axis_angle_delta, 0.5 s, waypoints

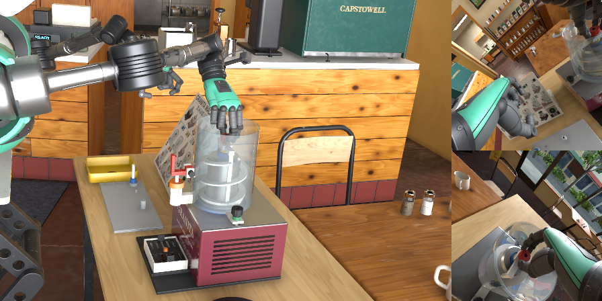R 561 -34 340, 1 -1 -100, 17 -99 1, 20, tips 17 29 124, 24 64 125, 6 65 125, -10 41 58, -21 41 53. L 455 224 359, 13 -1 -99, -99 0 -13, 30, tips 16 -16 107, 16 -78 107, 6 -43 75, -10 -40 66, -21 -39 60. Base. Camera 118 -1238 790, 32 88 -36, 95 -32 8

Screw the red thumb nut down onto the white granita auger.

right position: -0.1 -0.2 0.2; rotation: 0.01 0.01 1.00 27.1; gripper: 3.3; thumb: -0.1 -0.7 -0.1; index: 0.0 0.7 0.0; middle: 0.0 0.6 0.0; ring: 0.0 -0.1 0.3; little: 0.0 -0.1 0.3
left position: -0.2 -0.1 0.1; rotation: 0.38 -0.92 -0.10 0.1; gripper: 3.0; thumb: 0.0 0.0 0.0; index: 0.0 0.0 0.0; middle: 0.0 0.0 -0.1; little: 0.0 0.0 0.0
base: 0.0 0.0 0.0
